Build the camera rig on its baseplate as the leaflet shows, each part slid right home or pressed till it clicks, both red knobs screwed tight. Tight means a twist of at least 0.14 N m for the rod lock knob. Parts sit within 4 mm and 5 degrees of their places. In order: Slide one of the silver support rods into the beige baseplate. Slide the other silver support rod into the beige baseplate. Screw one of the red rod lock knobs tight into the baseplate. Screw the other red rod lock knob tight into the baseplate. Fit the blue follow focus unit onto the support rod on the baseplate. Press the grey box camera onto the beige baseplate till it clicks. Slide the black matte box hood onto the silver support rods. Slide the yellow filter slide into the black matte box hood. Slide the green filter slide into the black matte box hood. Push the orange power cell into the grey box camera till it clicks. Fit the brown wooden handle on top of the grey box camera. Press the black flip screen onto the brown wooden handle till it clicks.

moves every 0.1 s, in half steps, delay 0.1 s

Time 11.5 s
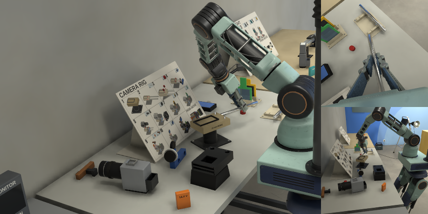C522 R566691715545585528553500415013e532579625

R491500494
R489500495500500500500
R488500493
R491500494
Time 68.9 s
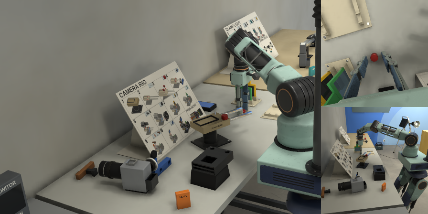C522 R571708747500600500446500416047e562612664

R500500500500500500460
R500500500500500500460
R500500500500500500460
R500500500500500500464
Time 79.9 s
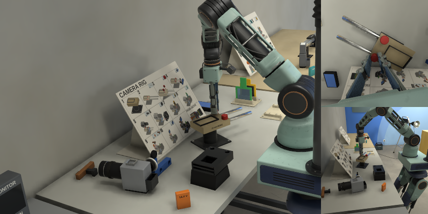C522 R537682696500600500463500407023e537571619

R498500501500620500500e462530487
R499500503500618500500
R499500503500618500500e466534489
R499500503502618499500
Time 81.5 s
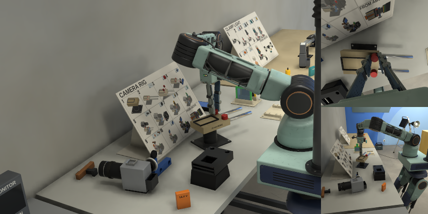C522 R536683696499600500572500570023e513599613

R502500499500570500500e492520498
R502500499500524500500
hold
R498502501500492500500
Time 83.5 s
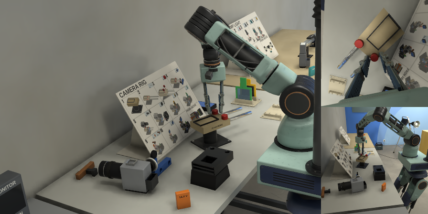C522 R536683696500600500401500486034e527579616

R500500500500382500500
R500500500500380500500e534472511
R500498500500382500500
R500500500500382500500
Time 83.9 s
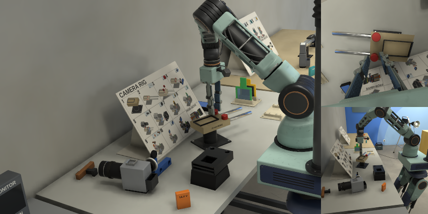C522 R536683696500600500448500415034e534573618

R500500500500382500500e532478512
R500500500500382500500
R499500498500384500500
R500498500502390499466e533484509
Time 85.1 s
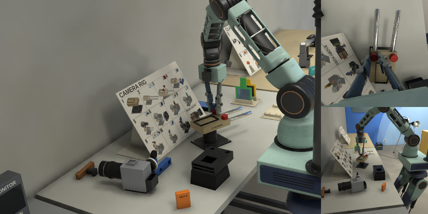C522 R536683696500600500577500436024e547565623

R501502502500600500500e468516488
R501502502500618500500
R501502502500620500500e460522483
R500502500500618500500
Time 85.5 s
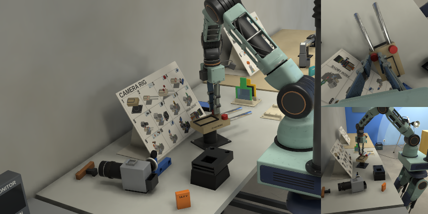C522 R536683696500600500529500404024e542568621

R500502500500618500500
R500502500500618500500e459528486
R500502500499618498500
R500502500499618498500
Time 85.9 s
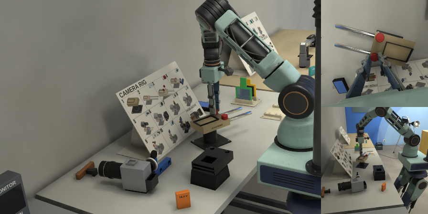C522 R536683696499600500443500417024e534573618

R500502500500618500500e466532489
R500502500500618500500
R500502500500618500500e467536491
R500502500500618500500
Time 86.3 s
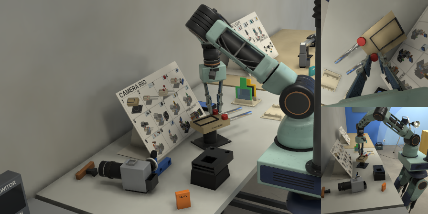C522 R536683696500600500400500492024e527580616

R500502500500618500500e470536491
R500502500500616500500
R500502500500620500500e474536493
R500502500500620500500
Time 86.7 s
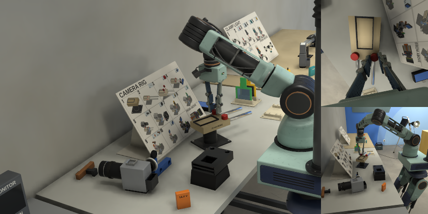C522 R536683696500600500431500572024e520587614

R500502500500618500500e477536494
R500502500500618500500
R498502501502616499500e482534495
R498502501502618499500
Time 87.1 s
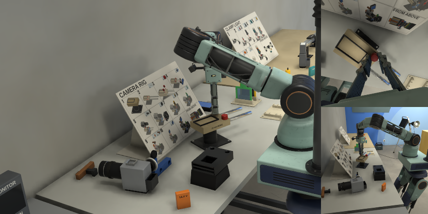C522 R536683696500600499514501599024e516594614

R498502501500620500500e484534498
R499502503500618500500
R499502503502610499510e488528496
R499502503502568499500
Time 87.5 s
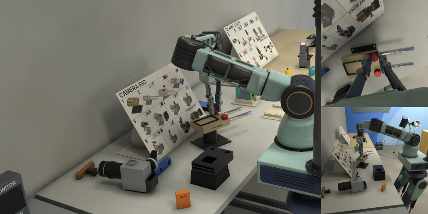C522 R536683696500600499586500551024e513601613

R500502500500524500500
hold
R502500499500492500500
R500500500500450500500e503492501
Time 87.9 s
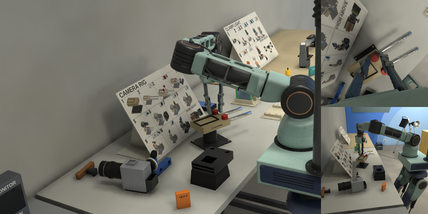C522 R536683696500600500597500523034e512603613

R500500500500406500500
R502500499500386500500e510474501
R502500499500382500500
R500500500499380498500
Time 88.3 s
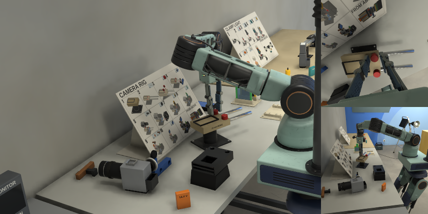C522 R536683696500600500576500565034e513600613

R500500500500382500500e516470502
R500500500500382500500
R502500499500382500500e517468501
R500500500500384500500
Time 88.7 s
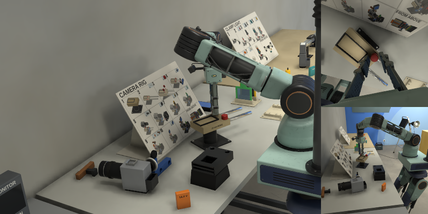C522 R536683696500600499485501599034e517592614

R500500500500382500500e522466504
R498498501500382500500
R500500500500382500500e525468505
R500500500500380500500
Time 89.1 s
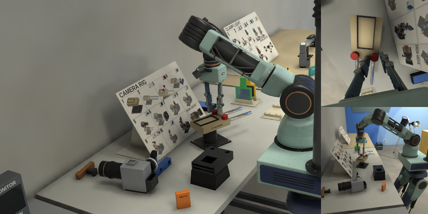C522 R536683696500600500414500552034e522585615

R500500500500382500500e529468507
R500498500500384500500
R500500500500384500500e530470509
R502500499500382500500
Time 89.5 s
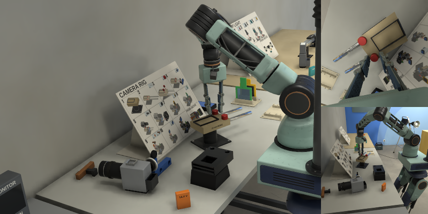C522 R536683696500600500406500465034e528578616

R502500499500382500500
R500500500500380500500e534476511
R500500500500382500500
R499500498500382500500
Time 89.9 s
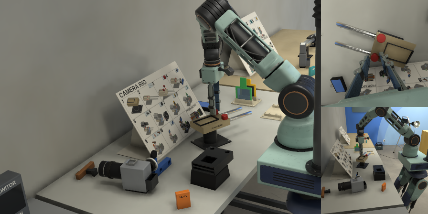C522 R537683696500600500468500405034e536572619

R500500500502384499500e532480512
R500500500502384499500
R498500501500390500466
R501500502500432500500
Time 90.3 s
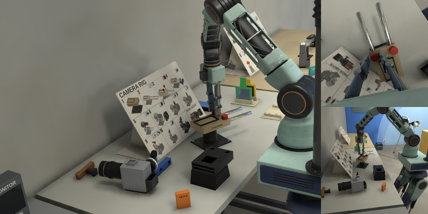C522 R536683696500600500545500411034e544567621

hold
R497500499500498500500
hold
hold
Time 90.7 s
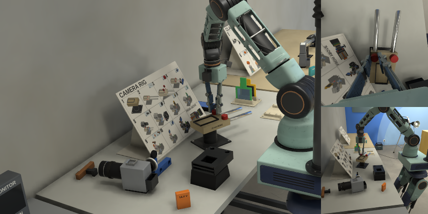C522 R537683696500600500577500436023e547566623

hold
hold
R499500498500550500500e480508492
R499500498500600500500
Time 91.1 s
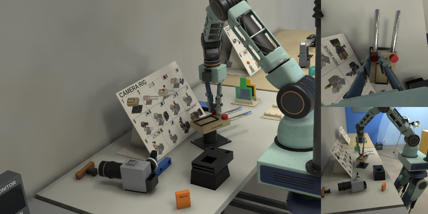C522 R537683696500600500577500436023e547566623

R499500498500618500500e459520486
R497500499500618500500
R498500501500618500500
R498500501500618500500e462528487
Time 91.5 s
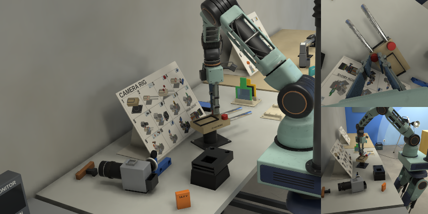C522 R537683696500600500507500400023e539569620

R498500501500616500500
R498500501500618500500e462530487
R498500501501618502500
R498500501500618500500e466532489
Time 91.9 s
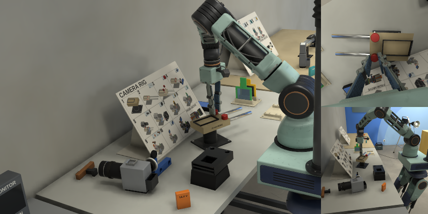C522 R537683696500600500426500432023e531575617

R499500503500618500500
R499500503500616500500e469534490
R499500503501618502500
R501500502502618499500e470536491
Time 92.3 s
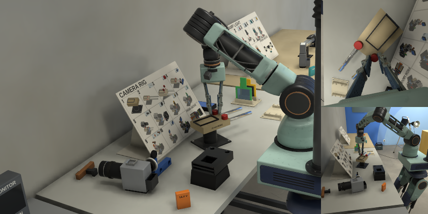C522 R536683696500600499401500514023e524582615

R501500502502620499500
R501500502500618500500e477534494
R501500502500620500500
R501500502500618500500e478534493
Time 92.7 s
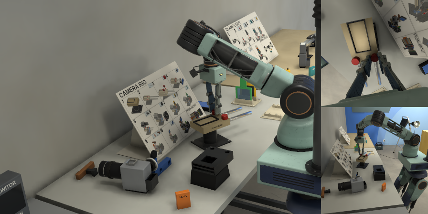C522 R536683696500600499449500586023e519590614

R501500502502616499500
R501500502502618499500e482534495
R503500501500618500500
R503500501500618500500e484534498
